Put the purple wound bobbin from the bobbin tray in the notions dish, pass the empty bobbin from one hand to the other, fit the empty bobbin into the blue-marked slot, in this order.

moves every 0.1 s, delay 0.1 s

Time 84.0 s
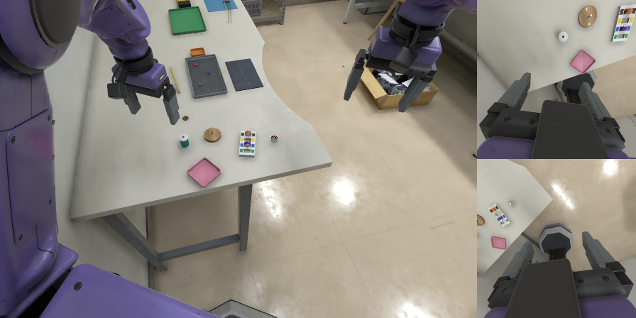C554 R572584346500600500595500468094e572516263 L455604357500600500595500468094e470507285

hold
R499501500 L502501500500501500500
R498502501 L505503501500503500500
R496505503 L514508504500508500500
R493509506501500500460 L524514507500514500460
R491514508502499500460 L534520509500520500460
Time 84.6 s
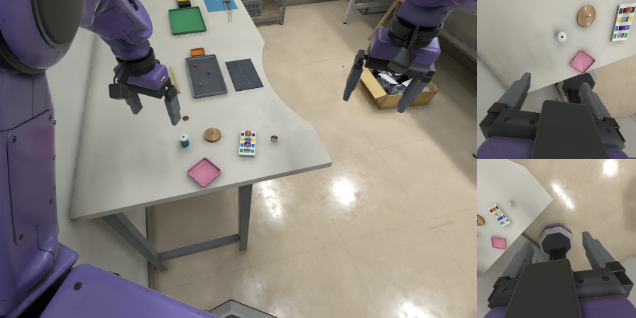C554 R572584346500600500595500468094e572516263 L456605357500600500594500465094e470508286

R489517510502499499473 L540524511500524500460
R488518510502499499500 L544526512500526500468
R487517510 L545527512500527500500
R487518510502499500500 L546528512500528500500
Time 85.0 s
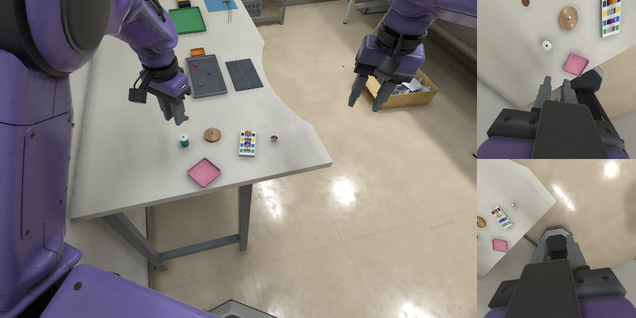C554 R569588348500600501595500468037e570518265 L465611360500600500586500448022e472511290

R487518511502499500500 L546527512501528499500
R487518511503499500500 L546527512501528499500e514521517
R487518511 L546527512501527499500
R487518510 L547528511500527500500e511524519
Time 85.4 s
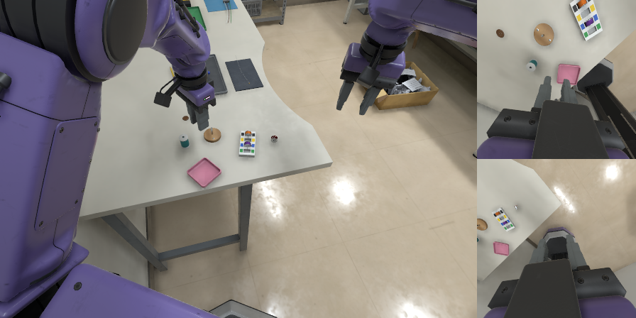C554 R565594352501600503595500469037e568521268 L481620364500600500565500424022e475516296

R488518510502499499500 L546528511500527500500e506524522
R487518511 L546527512500527500500
R487518511503499499500 L546527513500527499500
R487518511 L545528512501527499500
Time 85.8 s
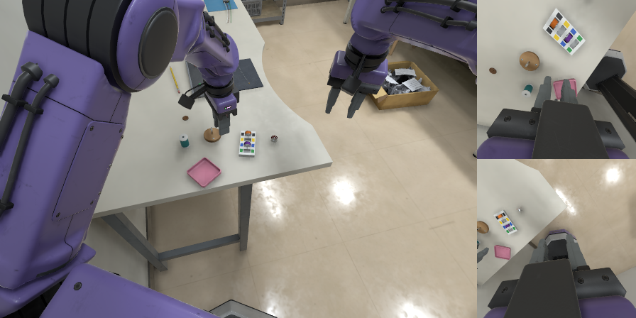C554 R561600355501600505595500470037e566524271 L494628367499600499540500409022e478524302

R487518510 L543529511501528499500
R488518510502499500500e500513509 L535529509501527499500
R488517510502499500500e502513509 L525528506500526500500
R489514509502499500500e502511507 L515524504500521500500
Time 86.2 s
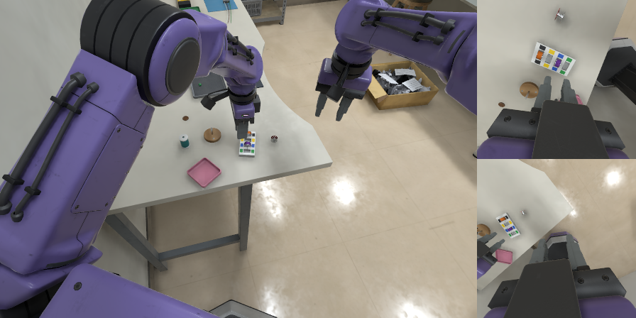C554 R557605358502600507596500470037e564528274 L507637371500600500513500401022e482534307

R492510506 L507518502500515500500
R495506503 L503511501501509499500
R497503501501500500500
hold
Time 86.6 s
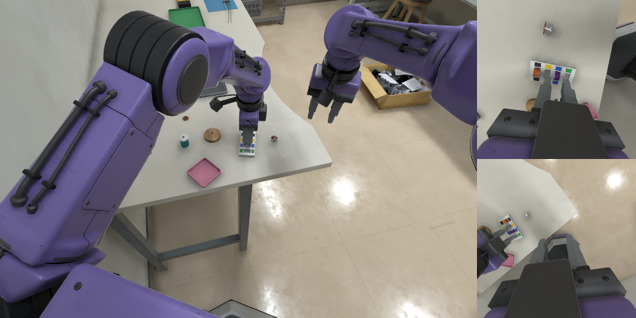C554 R555609361502600509596501471037e564531276 L511643372500600500494500400022e482539310

L500500499500500500500
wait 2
L500500500
L500501500
L500503500
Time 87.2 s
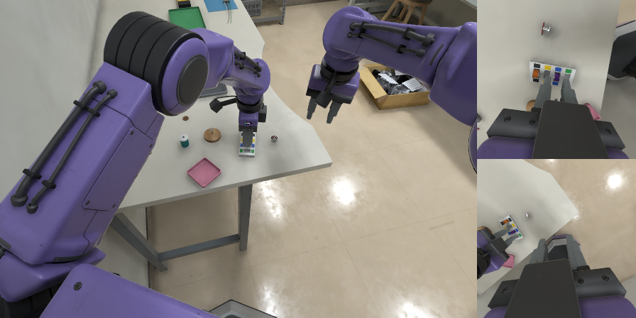C554 R554610361502600509596501471037e564531276 L511644372500600500492500400022e482539310

L500507499
L500511499
L499515499
L499516500
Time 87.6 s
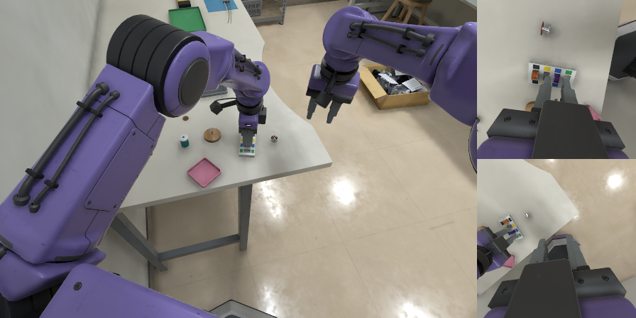C554 R554610361502600509596501471037e564531276 L511646372500600500493500400022e483540311

L500514500
L500509500
L500505500
hold
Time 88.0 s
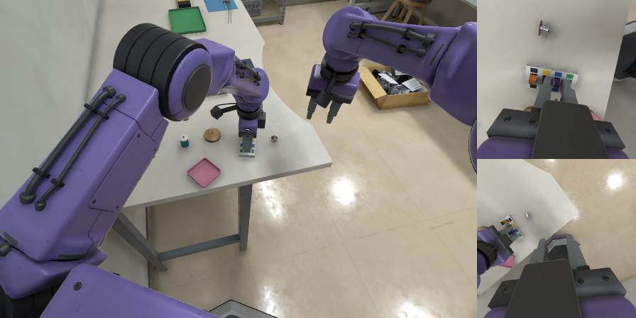C554 R554610361502600509596501471037e564531276 L511650372500600500493500400022e483543312

hold
L500500500500499500478
hold
hold
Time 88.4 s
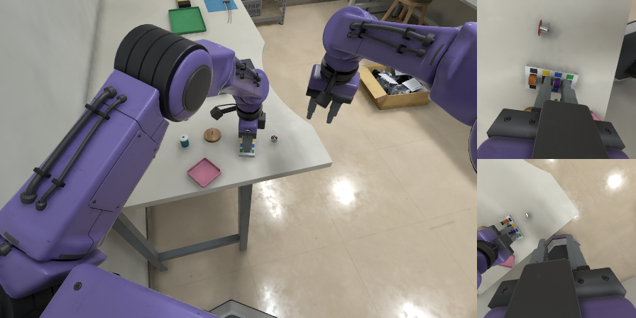C554 R554610361502600509596501471037e564531276 L511650372500600500493500400011e483543312

L500500500500500500500
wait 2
L500497500
R500500501501500500500 L500494500
R500501502504498499500e503496497 L500485500
R498504504509497498500 L499478499
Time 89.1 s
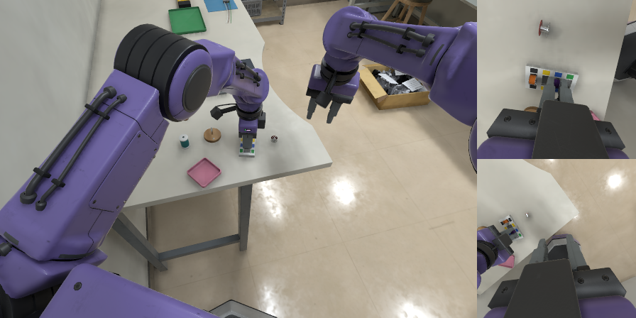C554 R554610361502600510596501471037e564531276 L511650372500600500493500400011e483543312

R491513511514495496500e501493495 L494474495
R483523518519493495500e497498499 L487474489
R474535526522491495500e495510506 L473481479
R467544531523491495500e491520512 L460489469
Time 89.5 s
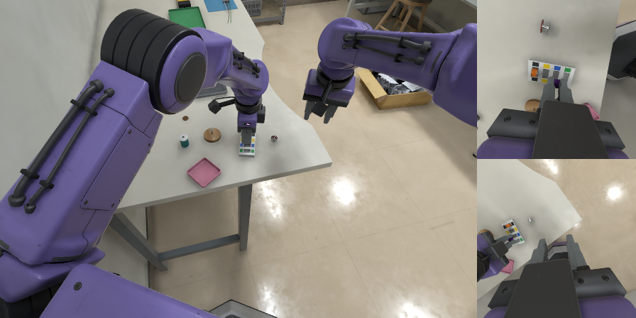C554 R553612364505598521597501475037e564529275 L510643371500600500493500400011e481538310

R462550533521491496500e488532517 L449495461
R460552533518493496500e486543521 L443498456
R461552531512495498500e488554522 L441502454
R464552527508497499500e491561521 L444505456
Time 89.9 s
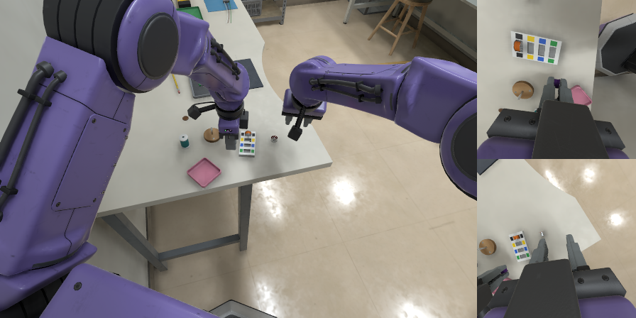C554 R543626373507591541599500484037e561537279 L497640361500600501493501400011e476526305

R473546520e496557517 L454510464
R483539513e498547512 L467513474
R492527507e501532507 L480512484
R497518504e502521504 L491509492
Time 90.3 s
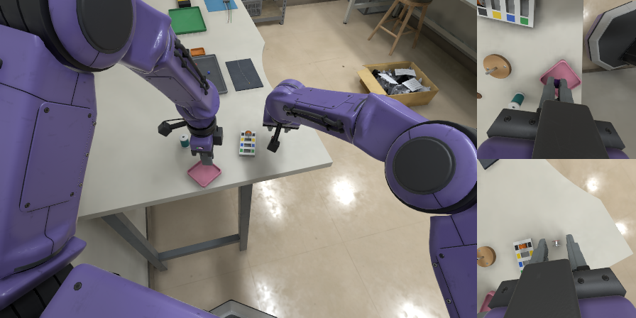C554 R534640380507588547599500486037e560554285 L482642349500600500493500400011e469519302

hold
hold
hold
hold
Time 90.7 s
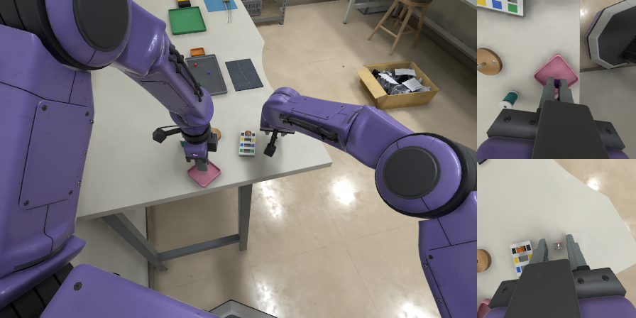C554 R533645381506588548599500486037e560559286 L480645347500600500493500400011e468519303

hold
R500501499 L500501499
R500503499 L500503499
R500507499e504507501 L500507499
R500512499e505511501 L500511500
R500515499e504514502 L500514500
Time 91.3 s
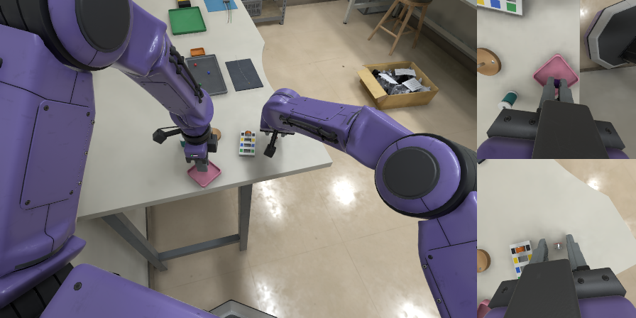C554 R533646381506588548599500486037e560560286 L480645347500600500493500400011e468520303

R500517500e502515501 L500514500
R500513500e503513501 L500511500
R500510500e504512501 L500507500
Re504507500 L500503500
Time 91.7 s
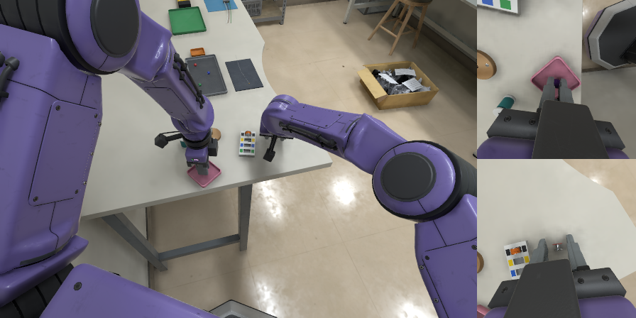C554 R533650381506588548599500486037e561564286 L479650347500600500493500400011e469523305

hold
hold
R500500500500500500463 L500500500500500500515
hold
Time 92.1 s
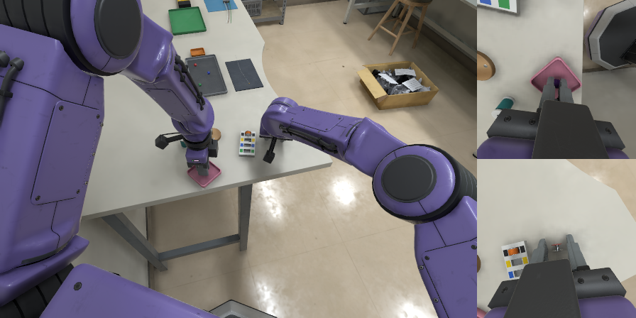C554 R533652381506588548599500486037e562566287 L480650347500600500493500400011e469523306

hold
hold
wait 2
R500497499 L500497500
R500493499500500501500 L500493500
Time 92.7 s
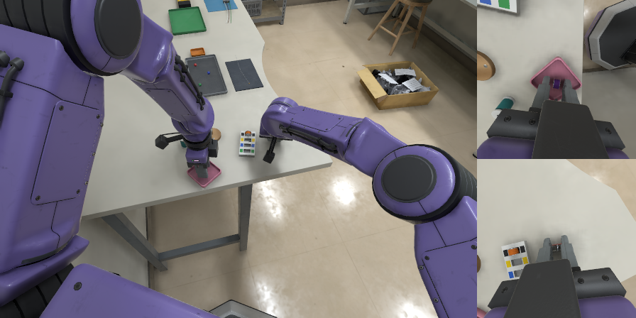C554 R533652381506588548599500486020e562566286 L480650347500600500493500400026e469523306

R499485499500500506500 L501485500500500499500
R497479499500500511500 L503478501500500497500
R495477497500500518500 L509477504499499493500
R493480495500500522500 L514480507498499488500
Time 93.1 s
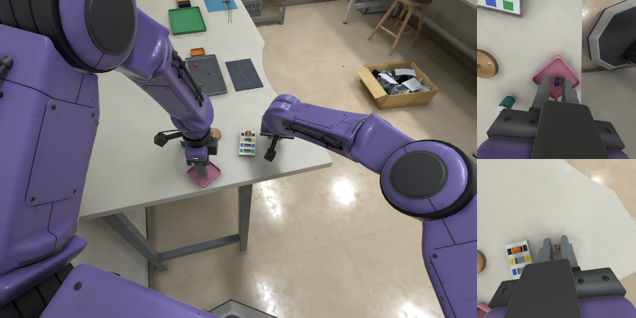C554 R533648380503588548599504486020e564563286 L480647347501600500493500400026e468521304

R492485494501500526500 L519486510497499484500
R491490494501500528500 L522490512497499481500
R491492494501500528500 L523492513497498480500
R491493493501500529500 L524493513497498479500e458513515
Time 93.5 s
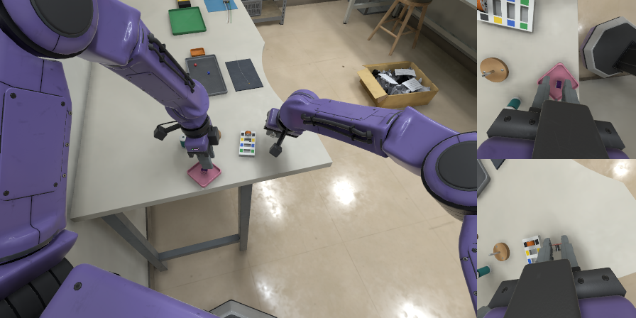C554 R531644379485586548596524486020e575560285 L484642350512599498494499400026e458519306

R491492493501500529500 L524493513497498479500
R492492493501500529500 L524492513497498479500
R492492493501501529500 L524492514497498479500
R493492493501501528500 L524492513497498479500
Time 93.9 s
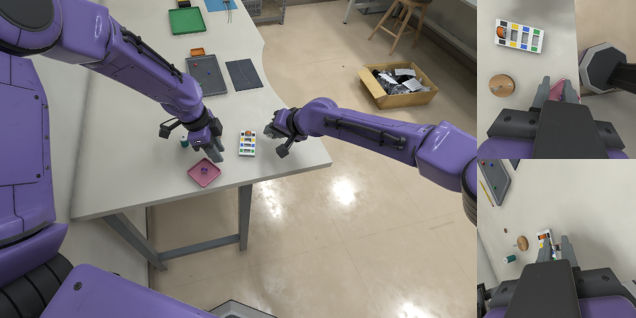C554 R528641377461578549585551486020e588565283 L491640353533594495495497400026e446524310

R493492493501501528500 L523491514497498479500
R494491493501500528500 L523491513497498479500
R494491493501500529500 L523491513497498479500
R495490493501500529500 L522491514497499479500
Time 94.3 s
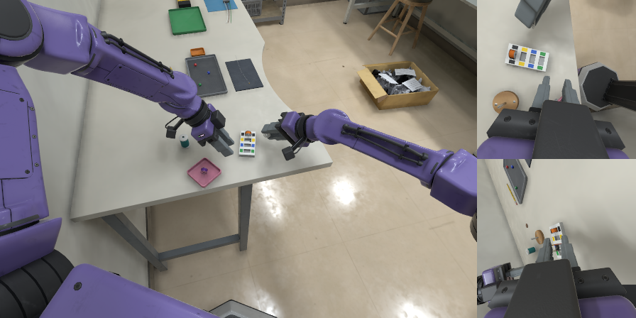C554 R525639375438561550564576486020e598577278 L499637358554584493496494400026e435531314

R495490493502501529500 L522491514497498479500
R495490493502501528500e503556477 L522490514497498479500
R495490493502501528500 L522490514497498479500
R496491493501501528500 L521490514497498479500
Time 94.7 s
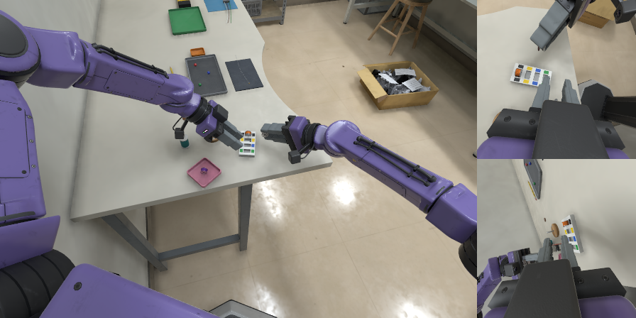C554 R523636372424540550539591487020e602592272 L506635362571570491496491400026e427541317

R497491493501500528500 L520490513497498479500
R497492493501500527500 L519490513497498480500
R498493495501500522500 L515492510497498484500
R499495496501501516500 L510494508498499489500
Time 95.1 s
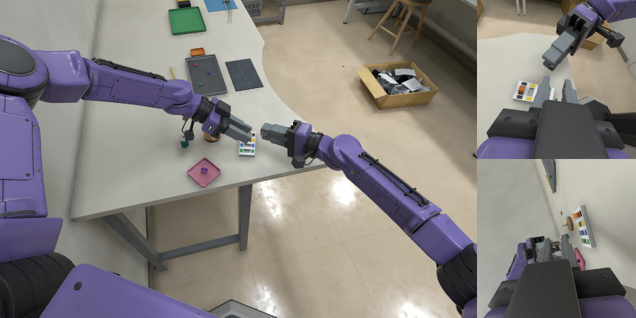C554 R522633370416517551512598487020e599606266 L513632366584553490496489401026e423552320

hold
hold
hold
hold
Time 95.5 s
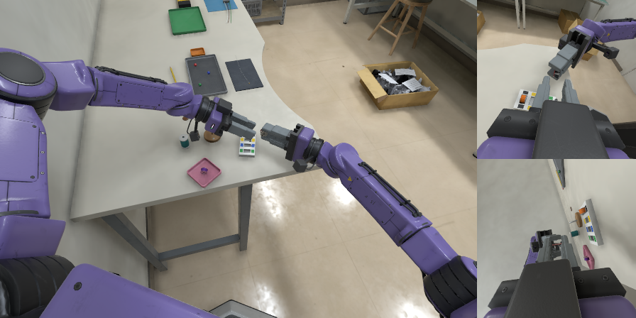C554 R522632370415505552499599488020e596612264 L515630368589545490495488401026e423556321

hold
L502501499
L505503499
L511505498
L515507498
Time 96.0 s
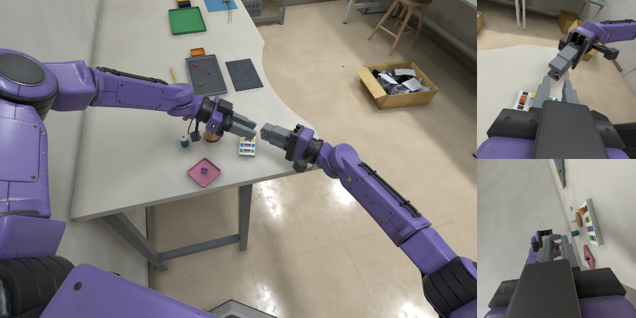C554 R522632370415505552498599488020e596612264 L516631368589544490495488401026e423557321

L515507498
L512506499
hold
hold
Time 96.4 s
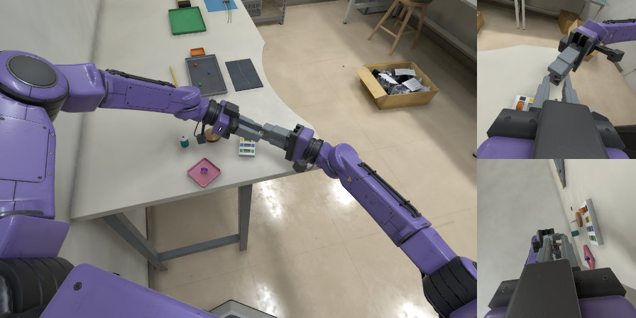C554 R522632370415505552498599488020e596612264 L520633367589544490495487401026e426558322

hold
L501500500500500500474
hold
hold
